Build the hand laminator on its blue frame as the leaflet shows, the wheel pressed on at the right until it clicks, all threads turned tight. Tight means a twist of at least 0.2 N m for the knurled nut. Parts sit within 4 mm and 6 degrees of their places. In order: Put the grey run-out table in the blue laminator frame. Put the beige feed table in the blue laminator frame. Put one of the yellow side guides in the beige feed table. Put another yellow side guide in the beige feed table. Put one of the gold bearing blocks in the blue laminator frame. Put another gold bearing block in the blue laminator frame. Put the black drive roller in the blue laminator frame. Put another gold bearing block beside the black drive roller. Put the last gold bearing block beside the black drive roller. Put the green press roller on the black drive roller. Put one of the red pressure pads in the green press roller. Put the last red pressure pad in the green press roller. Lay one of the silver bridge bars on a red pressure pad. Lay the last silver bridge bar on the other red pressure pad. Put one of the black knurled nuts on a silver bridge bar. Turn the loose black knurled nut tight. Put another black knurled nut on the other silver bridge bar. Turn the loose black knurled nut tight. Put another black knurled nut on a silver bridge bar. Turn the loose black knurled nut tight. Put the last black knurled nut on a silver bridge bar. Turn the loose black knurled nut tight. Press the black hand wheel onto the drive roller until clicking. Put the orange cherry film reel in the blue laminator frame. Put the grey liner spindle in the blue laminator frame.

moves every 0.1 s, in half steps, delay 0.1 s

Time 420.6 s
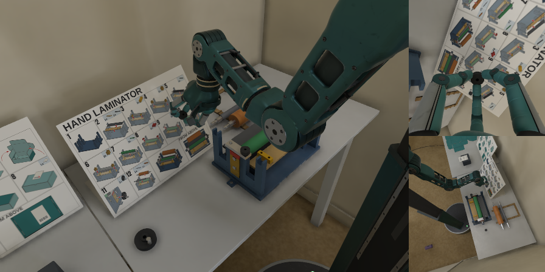C541 R482622417446576536449436558021t500482652i517510652m483510652e544582354

B439499526
R500500500 B435498529
B432498530
Rt500508496m510494496 B431498529
B431498528
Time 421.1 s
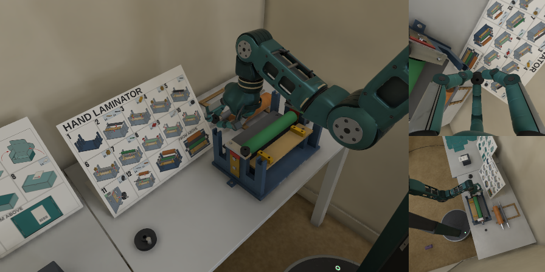C541 R507621411443576531444436553021t500482652i517510652m483510652e576582354

B432498529
B435498528
B439498526
B445499523
B452499519
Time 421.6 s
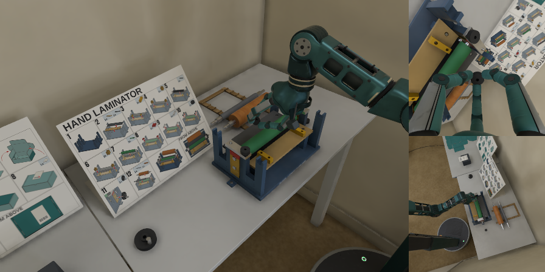C541 R534621407440576524439436546021t500482651i517510652m483510652e608582358

B460499517
B468499514
B477500509
B487500504
hold
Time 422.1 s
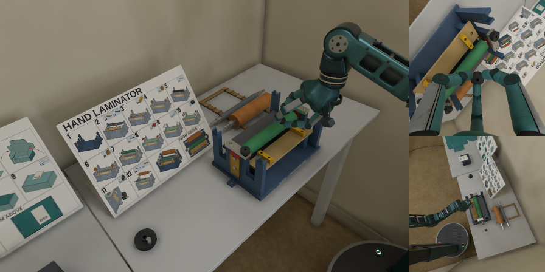C541 R548621407438576521436436543021t500482651i517510652m483510652e622582361

R496502499
hold
hold
hold
hold
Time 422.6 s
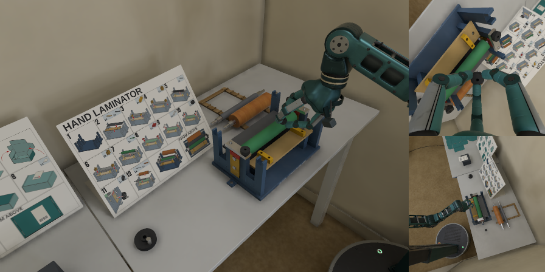C541 R548622407439576521436436543021t500482651i517510652m483510652e622582361

R508502511508480497500
R511506520517460495500
R517508528523444492500
R521508533524436488500
R524506535526432484500
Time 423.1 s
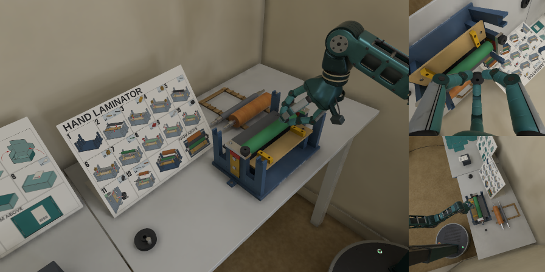C541 R551623411437577511424436512021t500482651i517510652m483510652e621581364

R526504534526430484500
R523502533526428484500
R523502533525430482500
R523504533525430482500
R523504533525430482500i488494494m510493495
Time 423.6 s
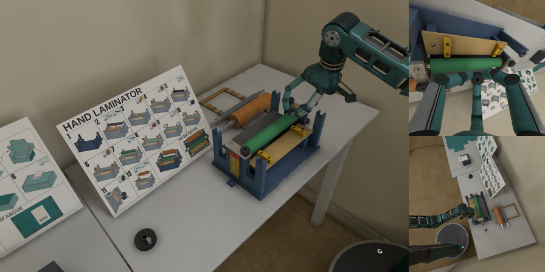C541 R558624420449586491429453448021t500482651i517510652m483510652e619579369

R523502533525430482500i488494494
R523502533525430482500i488494494
R523504533523430482500i488494494
R521504533523430482500i488495494
R521506533523428482500i488495494
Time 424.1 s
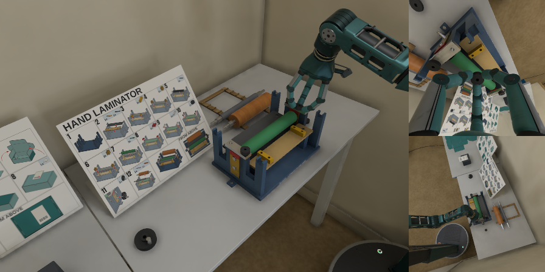C541 R565625429473595485473478406021t500482651i517510652m483510652e619577372

R523508531523430482500i488495494
R523506531523430482500i488495494
R523508529522432482500i488495494
R518518523518446487500i488495494
R511528517513464492500i488495494
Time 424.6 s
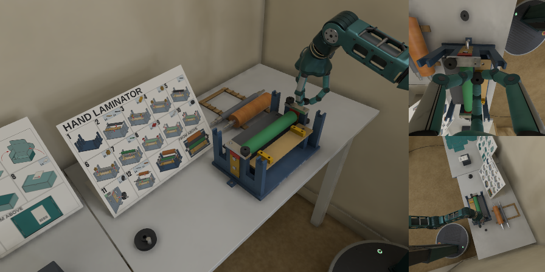C541 R572628437497600496534497406021t500482651i517510652m483510652e621578372

R505520507507482495500i488495494
Rt500506497i490496495m508494495
Rt500505498i492497496m507495496
R500500500i492497497m507495497
R500502500i492497497m507495497
